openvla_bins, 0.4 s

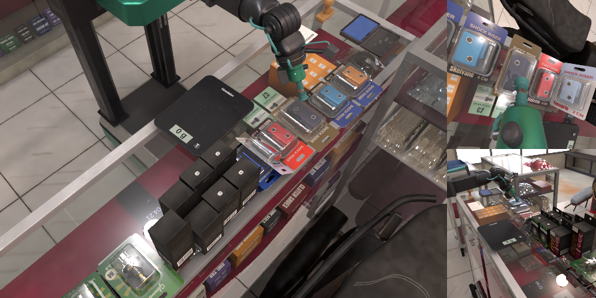R 195 -123 957, 35 80 49, -19 57 -80, 40. Camera 820, -1 -53 -85

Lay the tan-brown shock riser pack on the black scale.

131 141 140 168 101 145 255
